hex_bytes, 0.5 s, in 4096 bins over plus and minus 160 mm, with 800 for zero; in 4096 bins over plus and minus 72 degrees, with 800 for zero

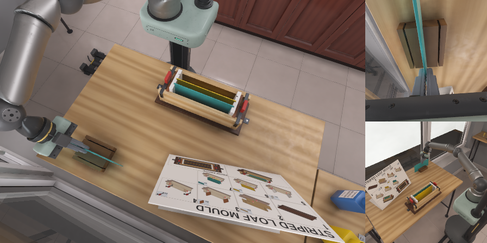R -321 599 115, 40 90 -18, 40 1 92, 2. Base. Camera 701, 1 94 33, 100 -1 0

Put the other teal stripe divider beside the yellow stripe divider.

70580B60F8077FD7F9FFB800800800
